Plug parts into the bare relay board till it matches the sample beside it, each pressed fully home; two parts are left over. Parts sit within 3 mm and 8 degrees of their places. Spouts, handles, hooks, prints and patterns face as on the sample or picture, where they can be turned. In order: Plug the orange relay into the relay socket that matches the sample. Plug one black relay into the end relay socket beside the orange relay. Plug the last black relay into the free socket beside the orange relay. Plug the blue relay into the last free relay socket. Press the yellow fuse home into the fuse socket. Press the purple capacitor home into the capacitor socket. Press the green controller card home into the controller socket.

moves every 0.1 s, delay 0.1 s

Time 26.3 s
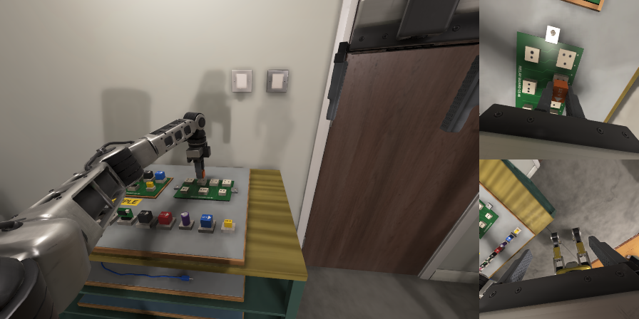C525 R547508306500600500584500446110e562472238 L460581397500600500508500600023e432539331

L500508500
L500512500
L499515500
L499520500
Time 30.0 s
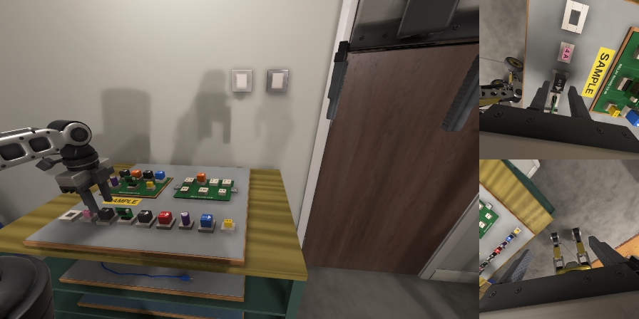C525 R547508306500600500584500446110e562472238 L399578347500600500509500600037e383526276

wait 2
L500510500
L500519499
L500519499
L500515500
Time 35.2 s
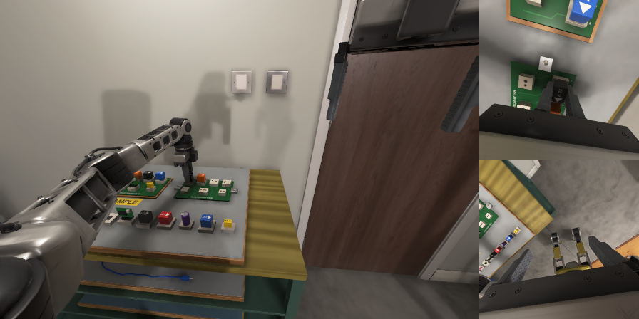C524 R547508306500600500584500446110e562472239 L447585399500600502508498600023e427541330

L500500499499500500514
hold
hold
hold
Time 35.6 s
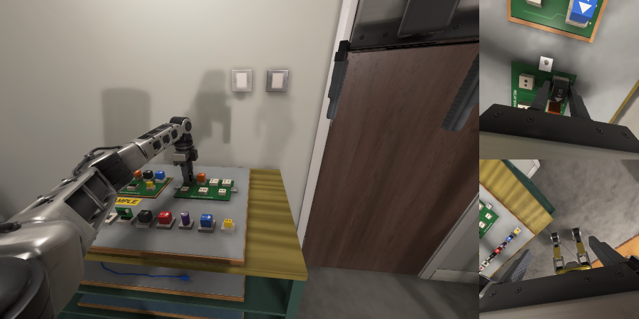C525 R547508306500600500584500446110e562472238 L447585398500600500508500600037e427541329

L500499500
L500490500
L499479498
L496471488
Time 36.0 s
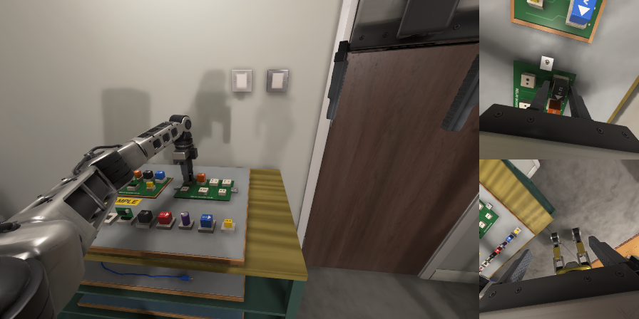C525 R547508306500600500584500446110e562472238 L447582398500600500508500600037e428540329

L491469475
L487478462e458494478
L484491453
L483498448
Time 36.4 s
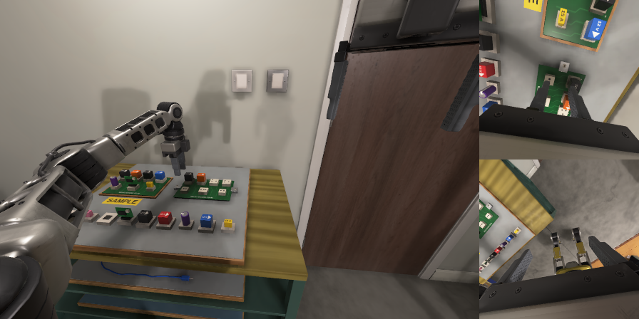C525 R547508306500600500584500446110e562472238 L443571385500600501508499600037e416537324

L483500448
L483501448
L483502448
L483506449
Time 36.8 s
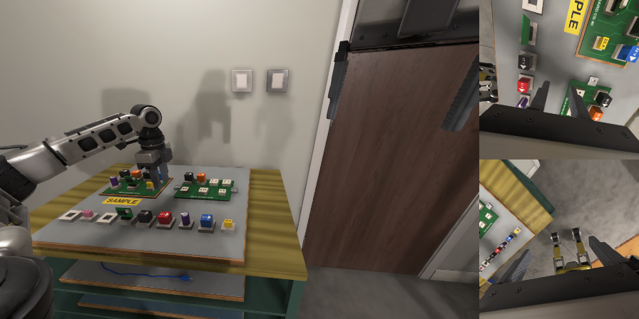C525 R547508306500600500584500446110e562472238 L436571362500600501508499600037e397534307

L484511453
L489516467
L494518482
L498512492
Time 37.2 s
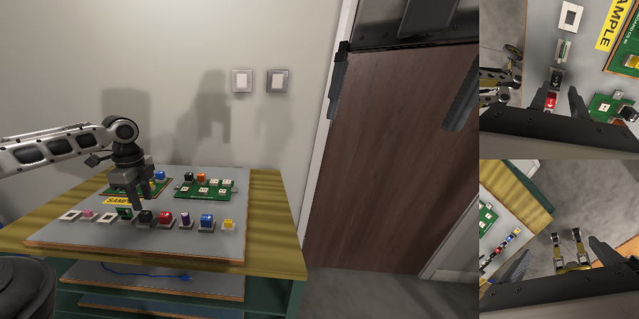C525 R547508306500600500584500446110e562472239 L430576346500600501508499600037e387527289

hold
L500501500
hold
hold
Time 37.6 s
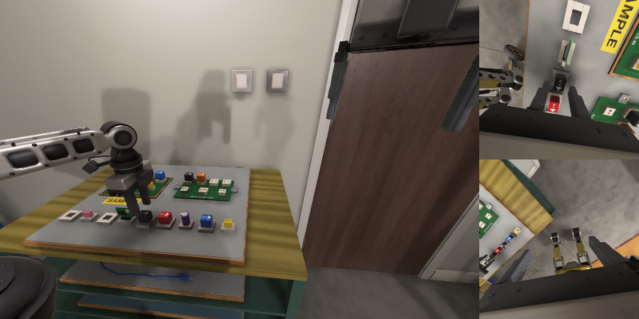C525 R547508306500600500584500446110e562472238 L430579344500600500508500600037e386526286

hold
L500509500
L500518500
L500519500
L500515500e500503501
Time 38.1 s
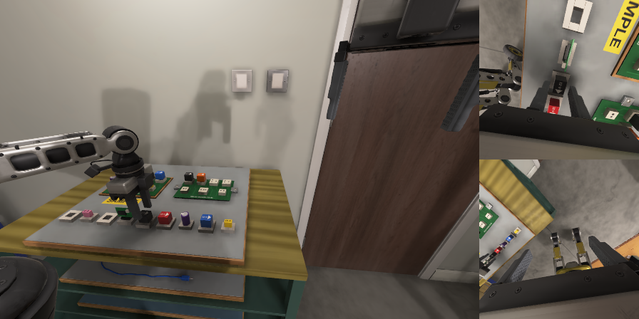C525 R547508306500600500584500446110e562472238 L430582344500600500508500600037e386526287

L500511500
L500507500
hold
hold
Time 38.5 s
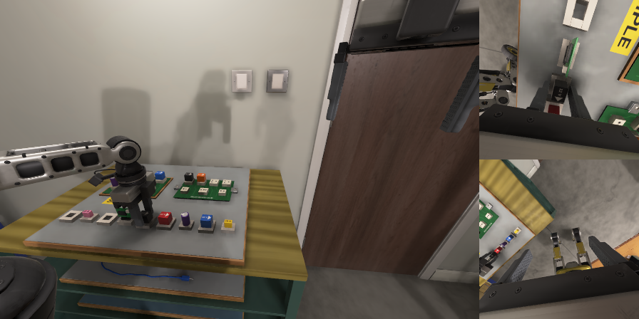C525 R547508306500600500584500446110e562472238 L430588344500600500508500600037e386527287

L500500501500500500463
hold
L500500500
hold
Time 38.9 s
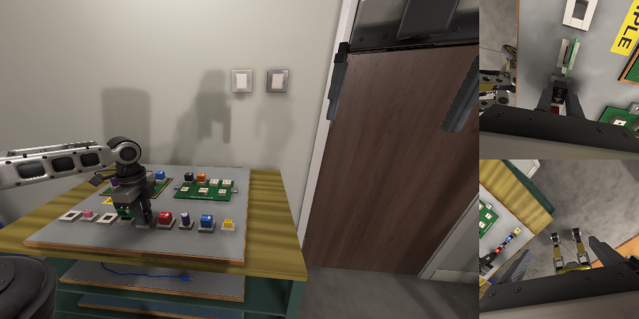C525 R547508306500600500584500446110e562472238 L430588344500600500508500600023e386527287

L500498500
L500490500
L501479502
L508469509
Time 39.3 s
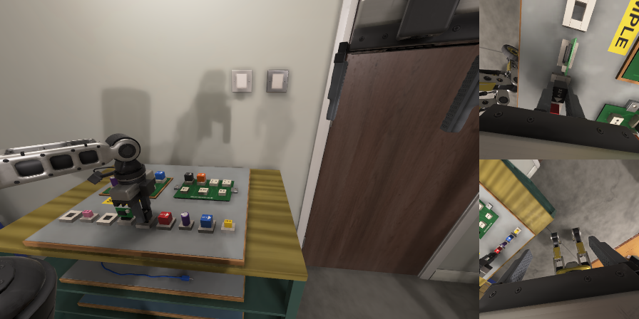C525 R547508306500600500584500446110e562472238 L430585344500600500508500600023e386527287

L517465518
L525474529
L532487537
L535496541
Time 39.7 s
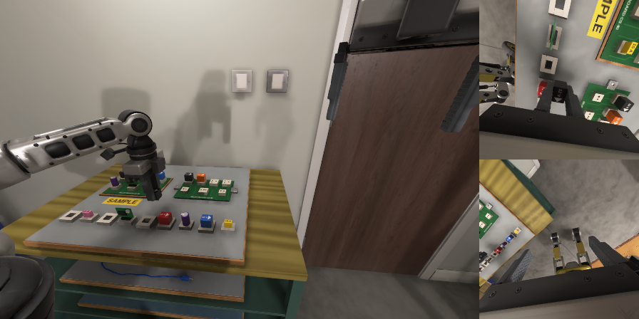C525 R547508306500600500584500446110e562472238 L438573354500600500508500600023e391530297

L536499541
L536500541
L535500541
L535501541e547504532
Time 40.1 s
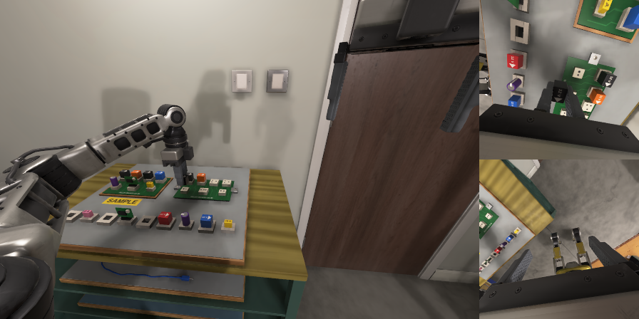C525 R547508306500600500584500446110e562472238 L454572372500600499508501600023e408538317

L535502542e549497528
L534506541e551498523
L531512537e549497518
L521518526e534499510
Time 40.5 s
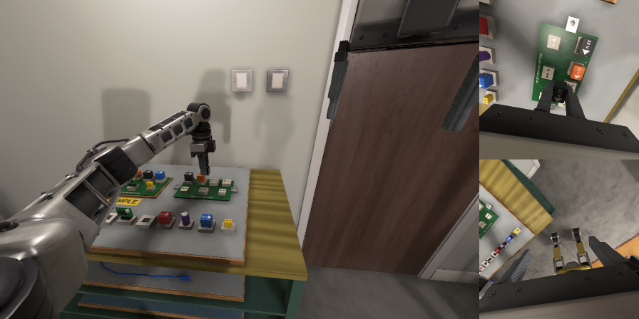C525 R547508306500600500584500446110e562472238 L469573390501600499508501600023e430538330

L510518515e518505504
L503513507e506504501
Le501501500
hold
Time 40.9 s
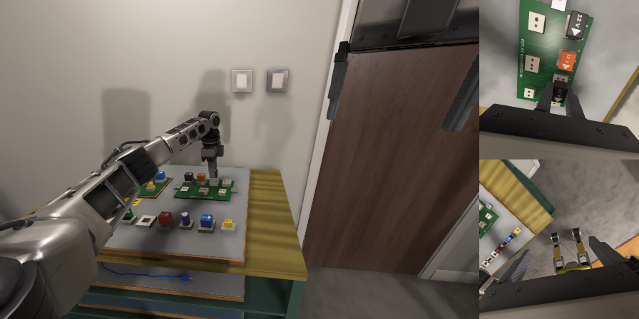C525 R547508306500600500584500446110e562472238 L473580395500600500508500600023e440539333

hold
L499505500
L499509500
L500510500
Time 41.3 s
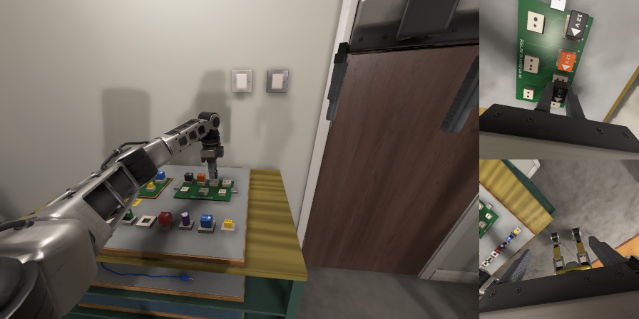C525 R547508306500600500584500446110e562472238 L473581396500600500508500600023e440540333

L500509500
L500511500
L500516500
L500522500
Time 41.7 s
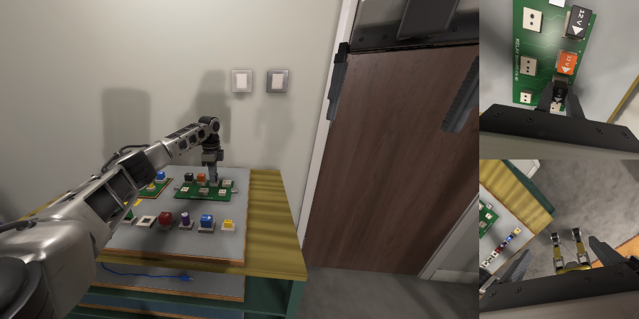C525 R547508306500600500584500446110e562472239 L473584396501600501508499600023e439541333

L500526500499500501500
L500524500
hold
hold
L499514499
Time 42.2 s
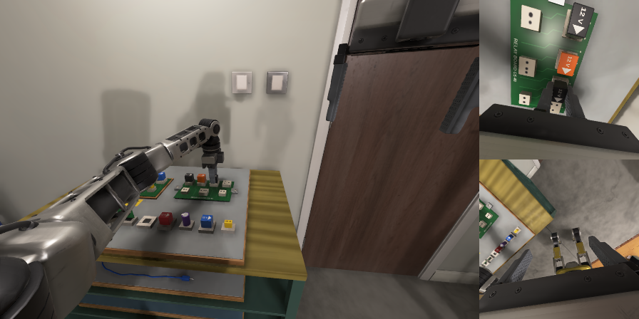C524 R547508306500600500584500446110e562472239 L473586397500600501508499600023e439542334

L500505499
L500502499
L500501500499500501514
hold
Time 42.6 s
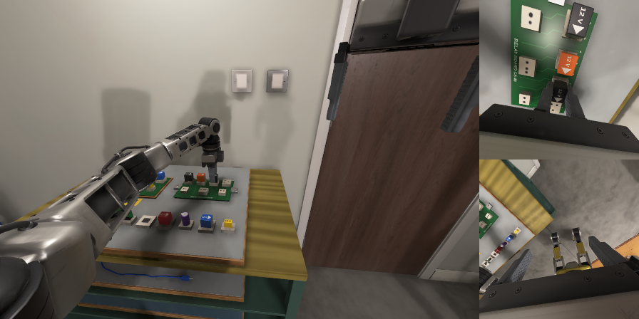C525 R547508306500600500584500446110e562472238 L473585396500600501508499600023e439542333

L500500500500500500500
hold
L500498499
L500490499
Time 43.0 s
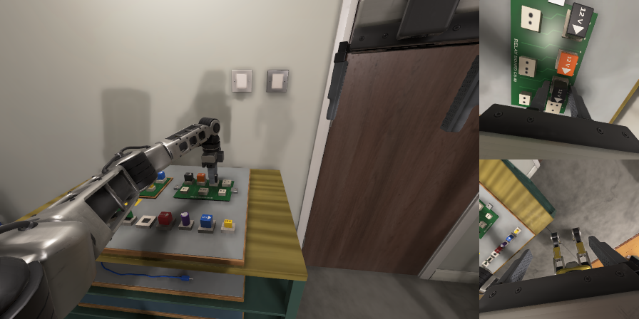C525 R547508306500600500584500446110e562472238 L473585396500600500508500600037e439542333

L500480498
L501472488
L501469475
L501478461
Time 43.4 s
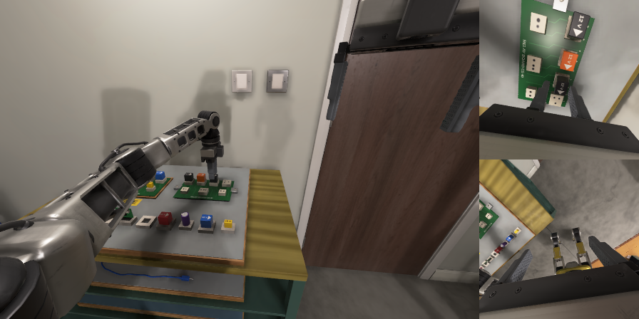C525 R547508306500600500584500446110e562472238 L473578393500600500508500600037e438540332

L502490451e465502488
L502498446
L502500445
L502501446
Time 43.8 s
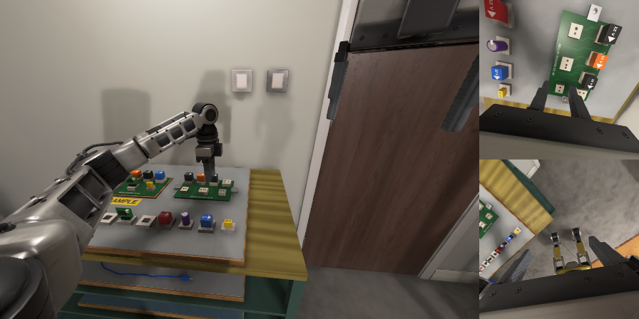C525 R547508306500600500584500446110e562472238 L474571374500600501508499600037e424540327

L503503446
L503507447
L502511452
L501516466
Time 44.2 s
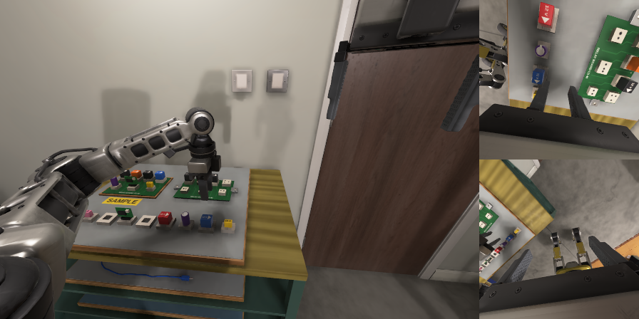C525 R547508306500600500584500446110e562472238 L475572350500600502508498600037e413540321

L501518481
L501513492
L501505497499500500500
hold
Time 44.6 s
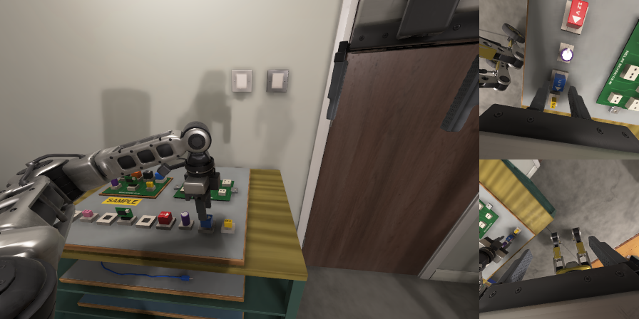C525 R547508306500600500584500446110e562472238 L476579341500600501508499600037e409541318

hold
L500509501
L500517501
L500519500
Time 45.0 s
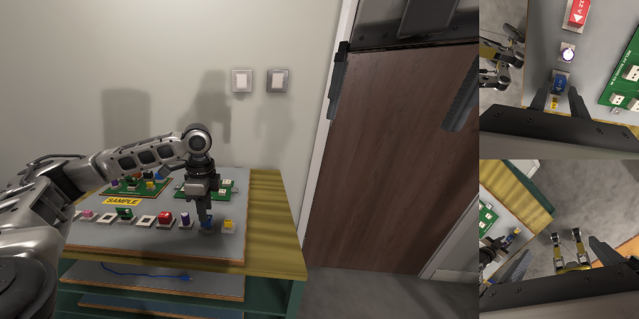C525 R547508306500600500584500446110e562472238 L476580340500600500508500600037e409541318

L500516500
L500511500
L500506500
L500503500
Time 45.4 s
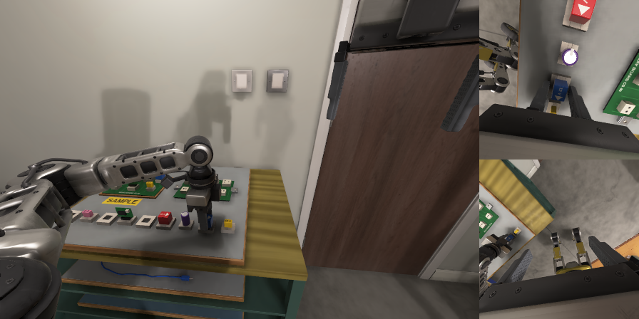C525 R547508306500600500584500446110e562472238 L476587341500600500508500600037e409543318

hold
hold
L499500500500500500463
hold
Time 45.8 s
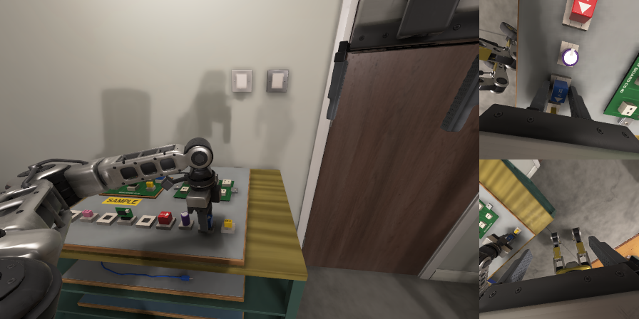C525 R547508306500600500584500446110e562472238 L476588341500600500508500600037e408543318

hold
hold
L500498500
L500491500
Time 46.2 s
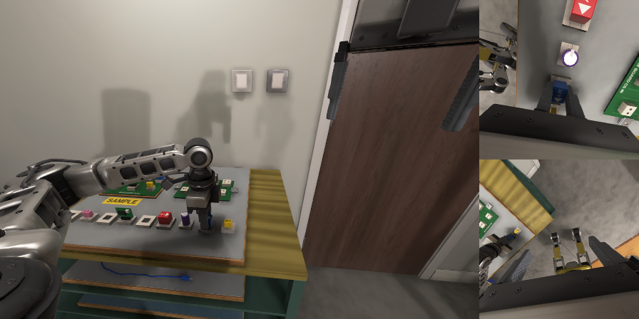C525 R547508306500600500584500446110e562472238 L476588341500600500508500600023e408543317

L501482502
L504477515
L506477530
L508484541e523498516
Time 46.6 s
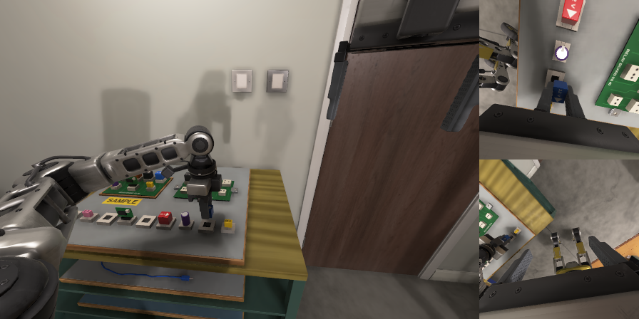C525 R547508306500600500584500446110e562472238 L477580345500600500508500600023e410542319

L509492546
L510497548
L510500549
L509501550
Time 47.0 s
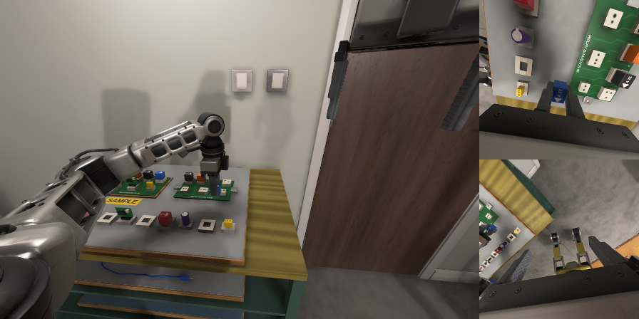C525 R547508306500600500584500446110e562472238 L481576365500600499508501600023e422542326

L509501549
L509503548
L509505546
L507507535
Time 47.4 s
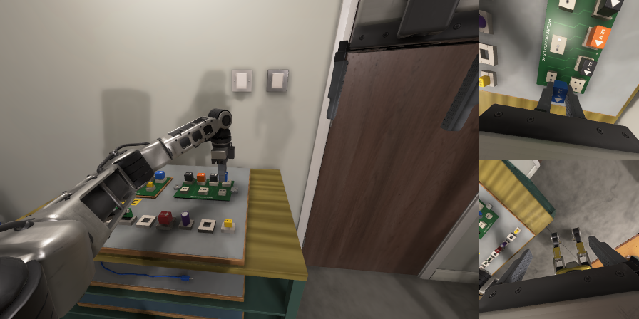C525 R547508306500600500584500446110e562472238 L484577386500600499508501600023e438541332

L504508522
L501506511
L500503504
hold
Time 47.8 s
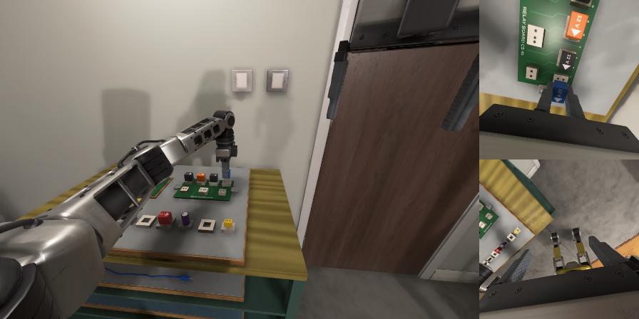C525 R547508306500600500584500446110e562472238 L486579394500600500508500600023e448539334

hold
L500500500
hold
L500502500
L500506500
L500509500
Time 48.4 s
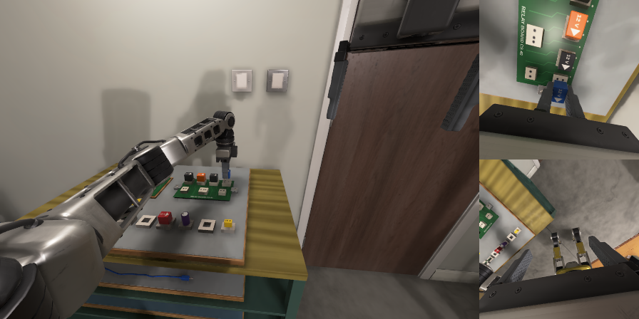C525 R547508306500600500584500446110e562472238 L486580394500600500508500600023e448539334

L500509500
L500510500
L500514500
L500518500
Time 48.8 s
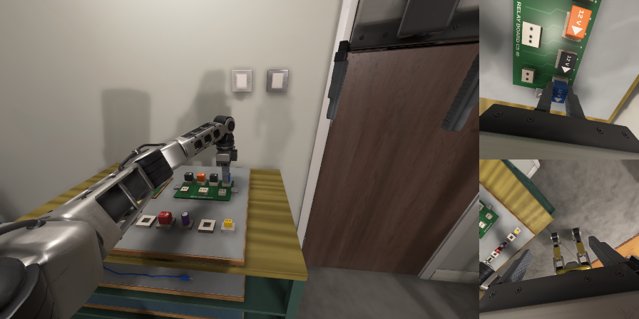C525 R547508306500600500584500446110e562472239 L486584395500600501508499600023e448541334

L500524500
L500525500
hold
L500524500
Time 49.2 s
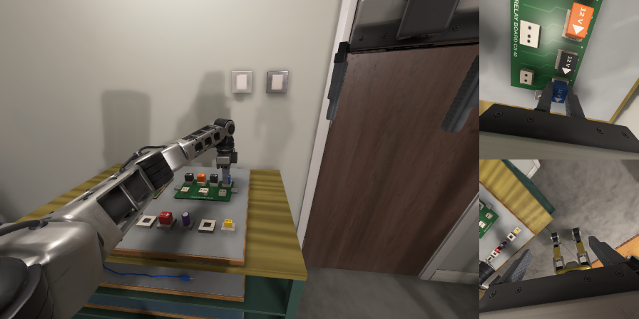C524 R547508306500600500584500446110e562472239 L486585396500600501508499600023e448542335

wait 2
L500513500
L500504500
L500502500
L500501500500500500514
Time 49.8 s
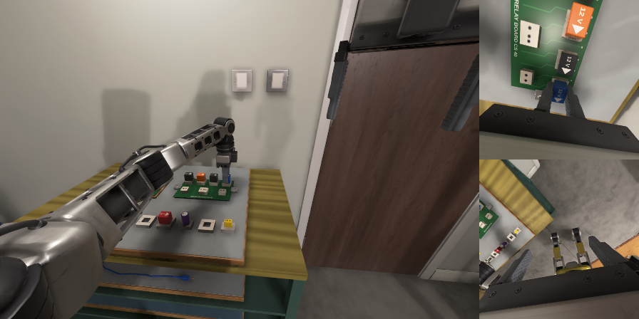C525 R547508306500600500584500446110e562472238 L486585395500600500508500600023e448542334

L500500500
hold
hold
L500498500
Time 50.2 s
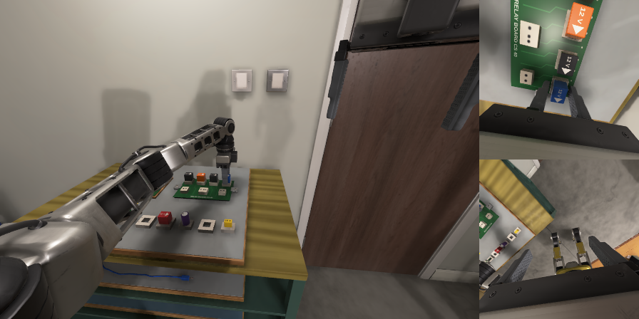C525 R547508306500600500584500446110e562472238 L486585395500600500508500600037e448542334

L500489500
L501479498
L502470487e490487500
L502467474
